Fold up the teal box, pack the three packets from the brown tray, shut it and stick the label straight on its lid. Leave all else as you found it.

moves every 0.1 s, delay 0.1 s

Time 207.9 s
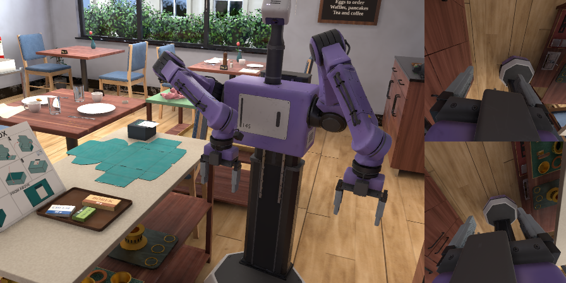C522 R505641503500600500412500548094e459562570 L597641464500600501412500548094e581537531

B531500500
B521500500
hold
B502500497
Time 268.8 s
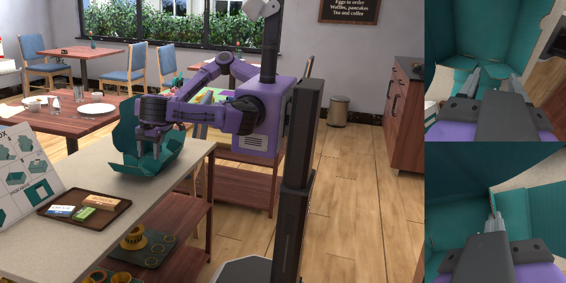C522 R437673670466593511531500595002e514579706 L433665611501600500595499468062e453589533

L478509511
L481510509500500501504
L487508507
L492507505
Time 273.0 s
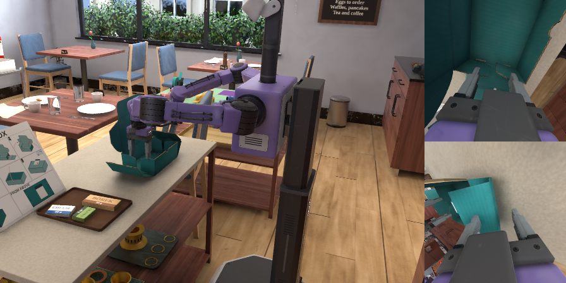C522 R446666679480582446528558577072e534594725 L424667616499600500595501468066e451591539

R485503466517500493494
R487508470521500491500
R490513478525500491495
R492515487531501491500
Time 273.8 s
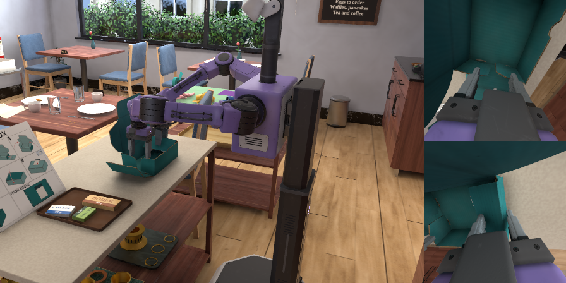C522 R440671664488599490534514593049e513579704 L424667616499600500595501468066e451591539

R498518508520501523490e492473471
R499517509517500523490e492477470
R500514508514499519490e492485474
R502511510511499512500
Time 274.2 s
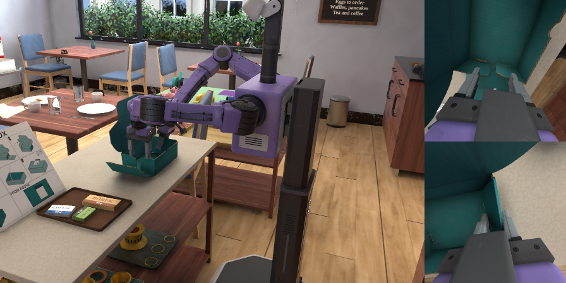C522 R439676667465593513535499594033e510570695 L424667616499600500595501468066e451591539

R502509508507499506490
R502507508505500502486
hold
hold
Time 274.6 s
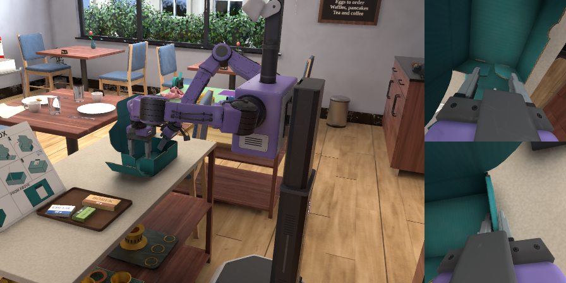C522 R440678669454586520534496594015e510568691 L424667616499600500595501468066e451591539

R500505503
R500505503502500499494
R500507503501500499504
R500509502
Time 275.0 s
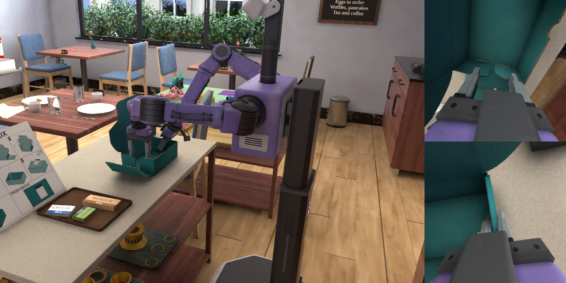C522 R440678669454586521534496594014e509568690 L424667616499600500595501468066e451591539

R500513502
R500515502502500498500
R500517502
hold
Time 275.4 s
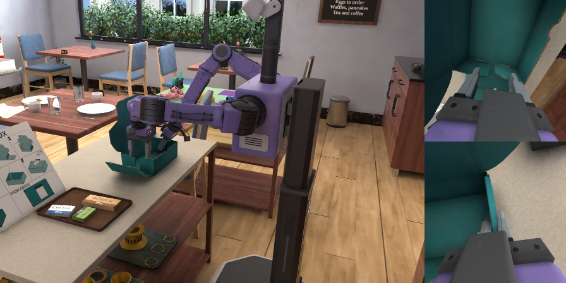C522 R440678669453586520534496594014e509568690 L424667616499600500595501468066e451591539

R500513502
hold
hold
hold
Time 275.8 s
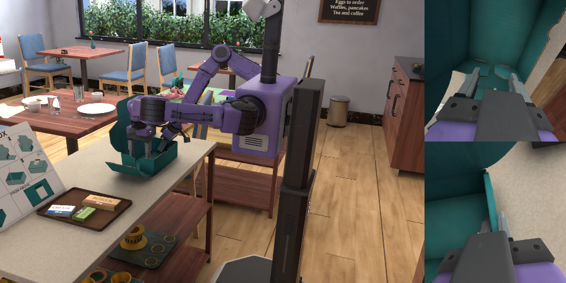C522 R440680669454586520534496594014e509569690 L424667616499600500595501468066e451591539

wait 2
R499513502
R499515501502501499500
R499518501
R499519501
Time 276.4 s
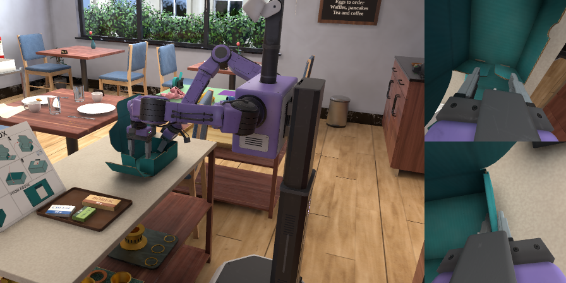C522 R440680669454586520534496594014e509569690 L424667616499600500595501468066e451591539

hold
R498518502503501499510
R498517502503500499504
R498517501 L499505500
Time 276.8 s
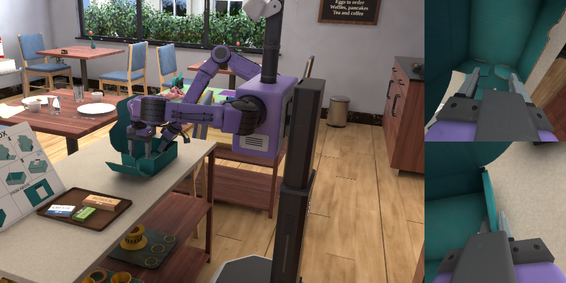C522 R440681669455587520535496594022e508570690 L424667616499600500595501468066e451591539

L499494500
R497516502 L498482499500498499460
L495470493500491498460
R497515502502501503494 L491464486501483497460e504483483
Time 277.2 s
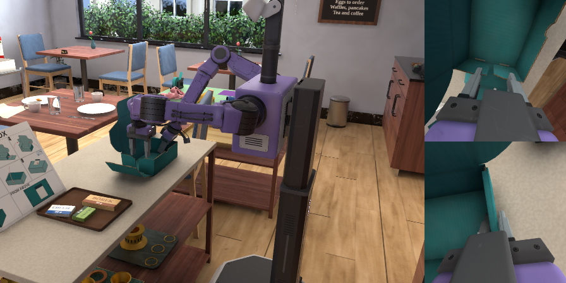C522 R440682669457588520534495594018e508570689 L424664615500600500595500469042e452590539

R497511501501501503500 L487473478502473495486e504488478
R496507501500501503500 L485485472502466494500
R496506501 L483495469502462493500
R496506501502500504496 L483498468502460492500
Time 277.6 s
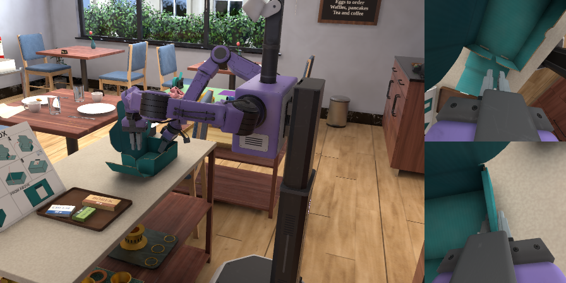C522 R440682669457588519535497594015e508570690 L422655608503600503600497496014e453586533

L483499468503460492500e507498472
R496506501503500503500 L483499467503460493500e508500471
L482500467503460493500e509500471
L483500467503460493500e509500473
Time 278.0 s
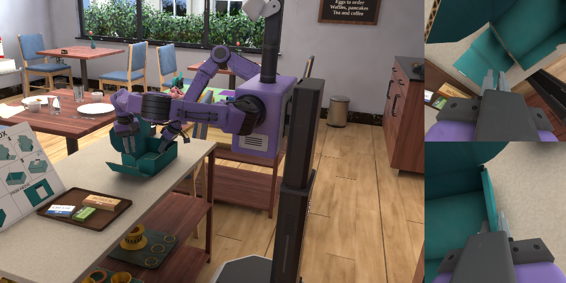C522 R440681669456588518535498594014e508570690 L417654598508599509592489538014e455585525

L482500468503460493500e510501473
L482500468503460493500e510500475
L482502467503460493500e511503474
L482506468503461493500
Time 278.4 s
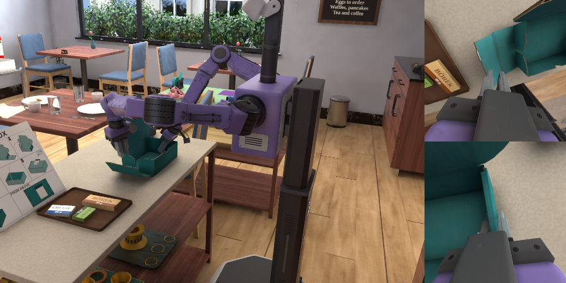C522 R440681669456588518535498594014e508570690 L413654588510598517567481572014e459585516

L484520471504468493500
L487533478506476493500
L491541484506486495500
L494538493506493496500
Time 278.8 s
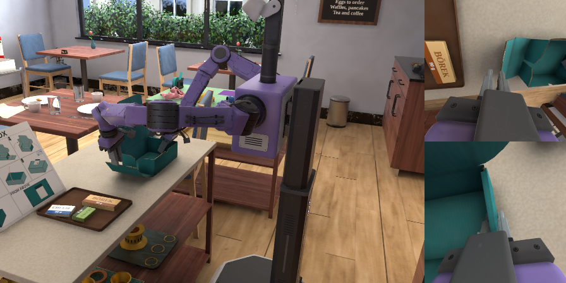C522 R440681669456588518535498594014e508570690 L409660579510596525537473589014e462587510

L501524507505498498500
L507510520505500498500
L512499530507500497500e496505506
L513495534510500496516
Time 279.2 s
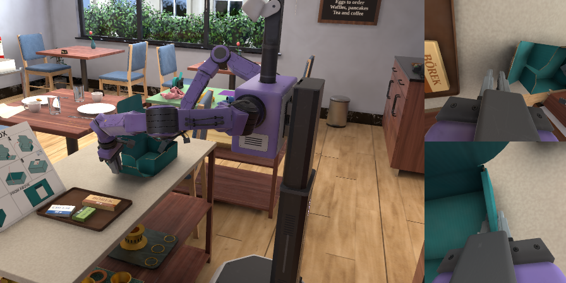C522 R440681669456588518535498594014e508570690 L409667581511594531533467588014e462591509

L512494534513500494500
L512495533515500493540
L512500532515500493525
L511505530514500494522
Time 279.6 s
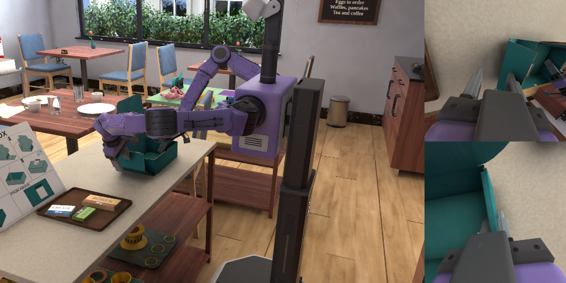C522 R440681669456588518535498594014e509570690 L413665591516589543531454583055e461592511

L512508531512500495500
L513507534509500497496
L514503537504500498500e492504516
L515499539498500501485e490497522
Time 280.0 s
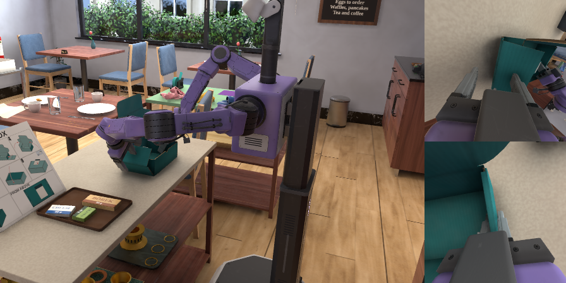C522 R440681669456588518535498594014e509570690 L417666601520582554529442577072e459595512

L515499539491500503500e489488529
L515501537485500506495e488482536
L513507533480500508500
L510511527477500510495
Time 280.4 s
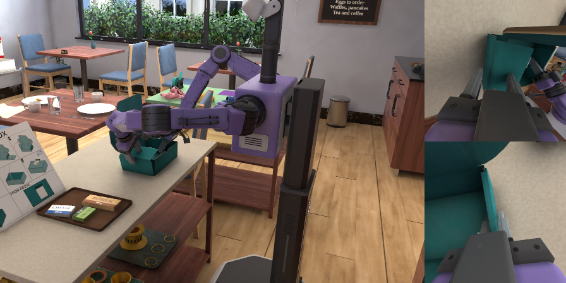C522 R440681669455588518535498594014e508570690 L421666613517587547530450581054e456593520

L506515518474499514500
L501516510472498519500
L497517504477497525500e502469543
L494518500485497529494
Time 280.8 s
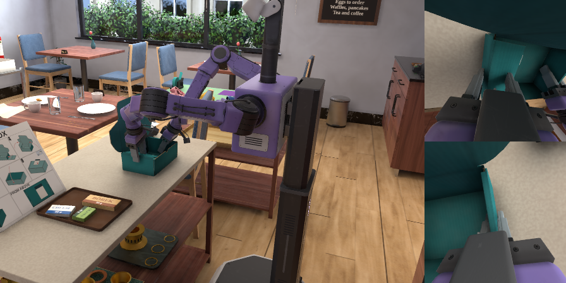C522 R440681669455588518535498594014e508570690 L423670619504598521534479592049e453585535

L493519498494498531500
L493520497501499530490
L493518495504500528493e504487510
L495518496505500525489e502495508
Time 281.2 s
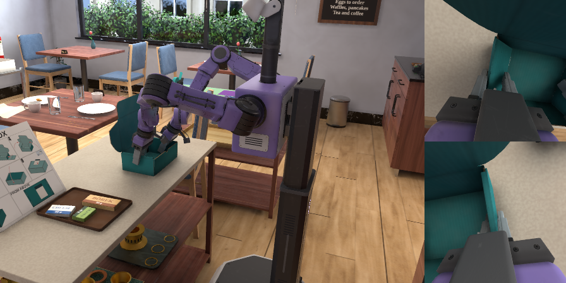C522 R440681669455588518535498594014e508570690 L421674618472595511535499594035e454576544

L494514494503501519500
L495510493501501513480
hold
hold
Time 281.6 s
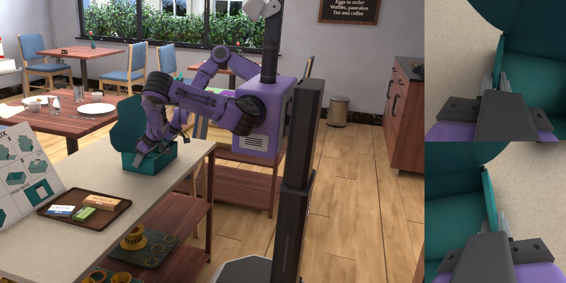C522 R440681669455588518535498594014e508570691 L420677615453587515535503593015e455575545

L500507499
L500508499
L500510499498499500495
L500514499
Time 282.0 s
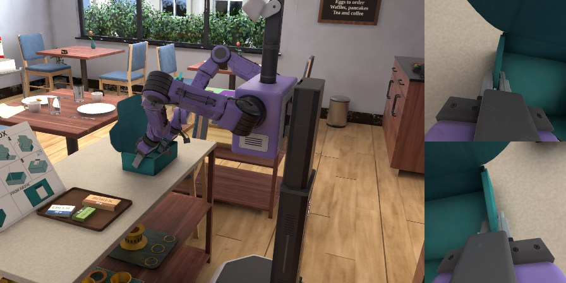C522 R440681669455588519535498594014e508570690 L419677615451586515535504593014e455575545

L500516500498499500504
L500519500
L500518500
hold
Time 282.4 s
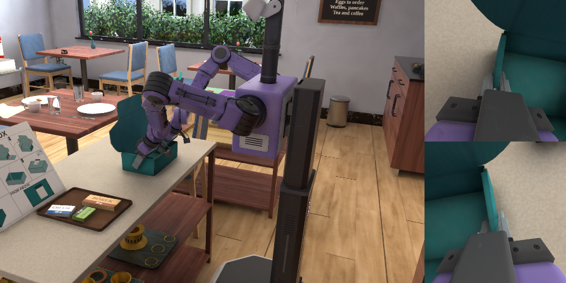C522 R440681669455587519535498594014e508570690 L420678615451586515535504594014e454575546

L500514500497500500500
hold
hold
hold
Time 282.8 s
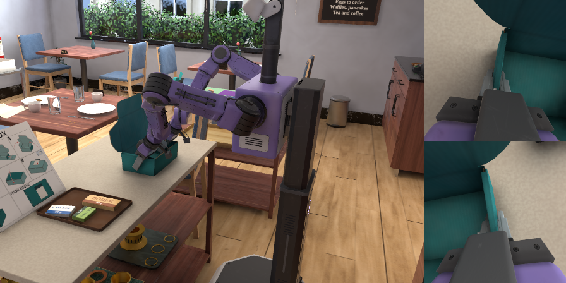C522 R440681669455587519535498594014e508570690 L420679615451586515535504593014e454576546

hold
L500513500
L500515500
L500517500
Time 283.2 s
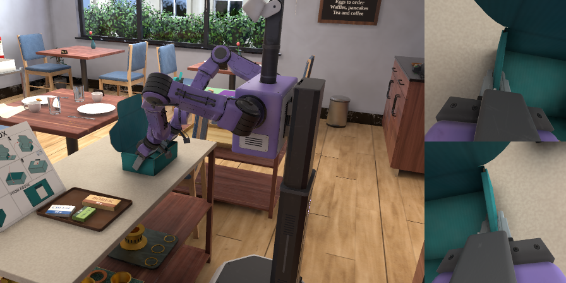C522 R440681669455587519535498594014e508570690 L420680615451586515535504593014e454576546

L500518500
L500518500
L500518500497499501510
L499517500498499501504
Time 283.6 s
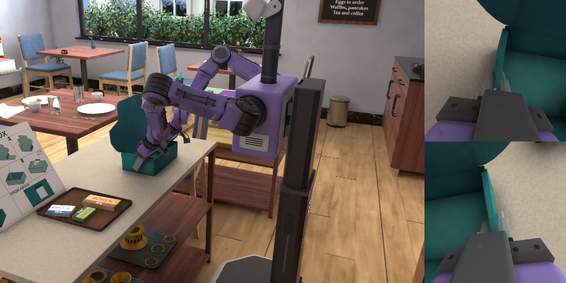C522 R440681669455587519535498594014e508570690 L420681615452587515535504593015e454577546

L499515499498499502500
L498515499
hold
hold
R498506501 L498514499499498503493
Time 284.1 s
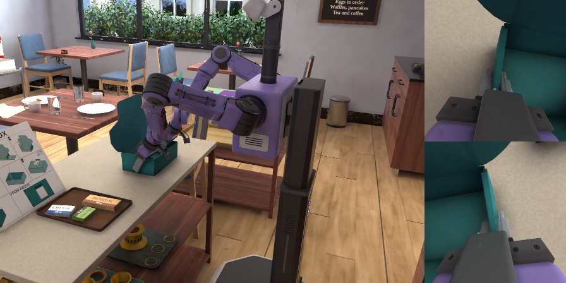C522 R440681669455587519535498594014e508570690 L420681615454588514536504593019e454577547

R497502501502500501500 L498506499500498503500
R497498501 L497497500501498502500
R493497503 L494495501
R488496505 L489495503500499503494
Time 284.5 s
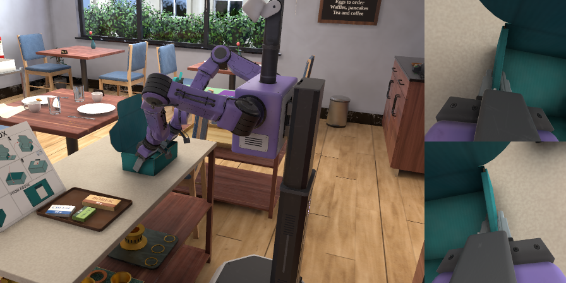C522 R440681669455587519535498594014e509570690 L420681615455588515535503594016e454577546

R481498507 L482497508
R476499510 L476498511
R472500512e493514499 L471499513e497508511
R470500512 L470499513499500501508
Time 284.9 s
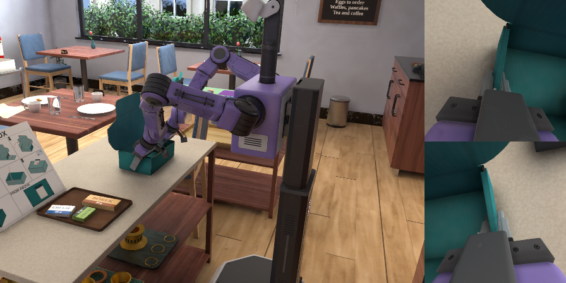C522 R435680670454587519534498594014e508570690 L416680617453587515535502594013e454577547

R474500510 L474499511
R480500508 L480499508
L488499505
R495501502501500500512 L494499503500500501512
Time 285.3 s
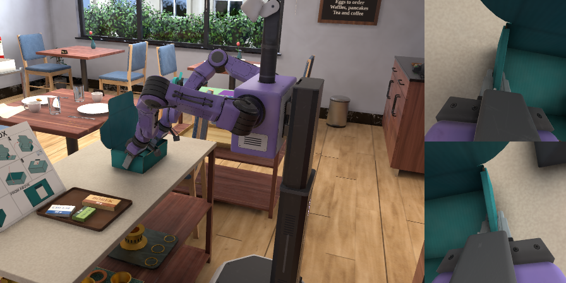C522 R426680674454587519534498594014e506575690 L407680620453587515535503594014e453579550

R498502500 L498501501
R499501500501500499500 L499501500
R499487500498500497500 L500488500499499497500
R500470500495501493500e511490514 L500470500499499492500e503487489
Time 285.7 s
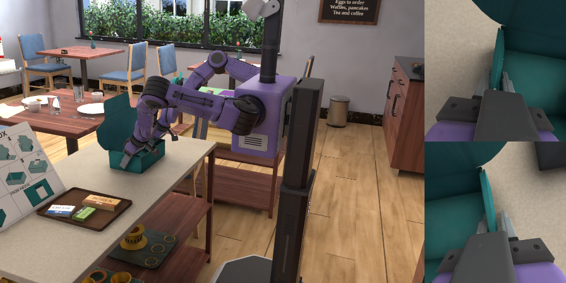C522 R425680674454587519534497594026e506576690 L406680620453587515535503594026e453580550

R502449501491501486500e517489521 L501449499496499484500e504482485
R508437501489501479500e518491523 L504437494493500477500e504483482
R520436507488500478500 L509436481493501476500e506482474
R534441514489499482500 L513441466496501480500e508481460
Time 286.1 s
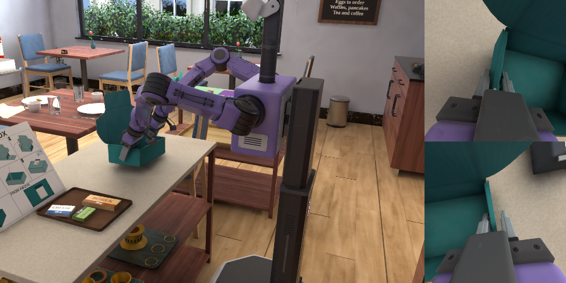C522 R425669674464592515535499594026e510573695 L406669620463592512534501594026e454575547

R547451524491499490500 L516450450499501487500e513480444
R557459534495499495500 L515457436501500493500e518484431
R561467546497499498500 L511464426501499497500e521491423
R502503505501499499500 L498505509501501500496e497504508
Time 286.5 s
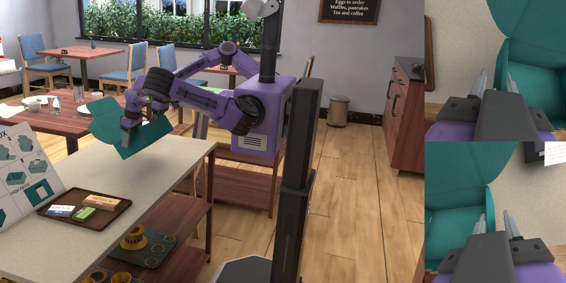C522 R433651672477597503536506593039e517566701 L413651613480598510534498594039e458568536

R502507518
hold
L492515527504504499500
R505504518502499500500 L493514524
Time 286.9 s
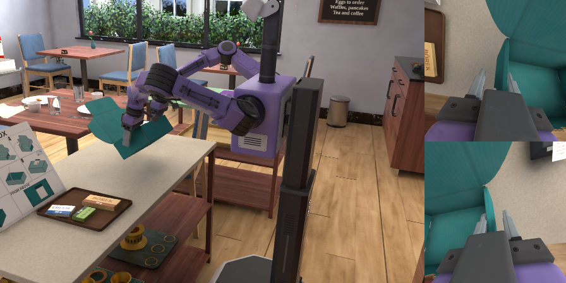C522 R433651669477597502536506593034e516566700 L414649609479598506532501595042e459566534

R500499497500500500500 L502498495500499500500e501499496
R498498490
hold
L502495487
